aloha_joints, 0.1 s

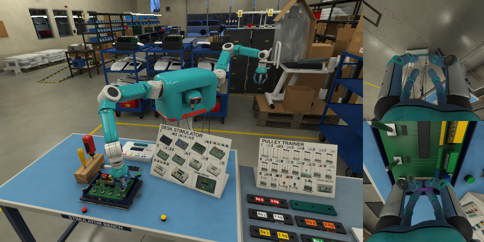R joints 79 90 -121 78 -58 50 77, 375 -625 63, 0 4 -100, -1 100 4, 11, tips 0 -11 121, 12 0 122, 0 13 122, -13 0 122. L joints 63 146 -75 111 -60 83 21, 155 621 324, 1 -1 -100, 76 65 0, 32, tips 0 23 123, 23 0 123, 0 -23 123, -23 0 123. Torso joints 557. Base. Camera 1182 -758 800, -76 46 -45, 53 85 -2
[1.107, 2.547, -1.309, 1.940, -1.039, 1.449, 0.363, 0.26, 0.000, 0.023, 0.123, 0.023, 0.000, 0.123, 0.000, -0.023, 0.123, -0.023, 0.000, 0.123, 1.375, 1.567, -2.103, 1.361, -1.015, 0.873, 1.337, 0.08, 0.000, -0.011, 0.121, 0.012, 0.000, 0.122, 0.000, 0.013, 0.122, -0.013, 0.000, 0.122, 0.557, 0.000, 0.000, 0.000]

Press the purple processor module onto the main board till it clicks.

[1.106, 2.546, -1.305, 1.942, -1.039, 1.451, 0.367, 0.26, 0.000, 0.023, 0.123, 0.023, 0.000, 0.123, 0.000, -0.023, 0.123, -0.024, 0.000, 0.123, 1.356, 1.552, -2.100, 1.345, -1.003, 0.862, 1.326, 0.00, 0.000, 0.014, 0.101, -0.027, 0.002, 0.084, 0.000, -0.026, 0.081, 0.026, 0.002, 0.082, 0.557, 0.000, 0.000, 0.000]
